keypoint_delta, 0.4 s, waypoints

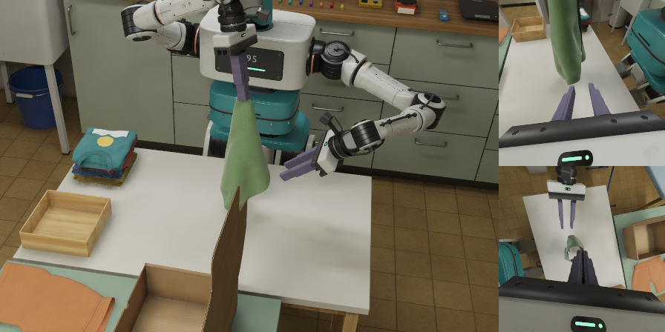R 14 824 1423, 17 96 -24, -51 -12 -85, 2. L 140 1047 1412, -68 67 30, 30 -12 95, 34. Base. Camera 1184, 2 59 81, 100 -3 0

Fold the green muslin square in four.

R500509500497500497504500503 L486511498500491507488480520 B500500500
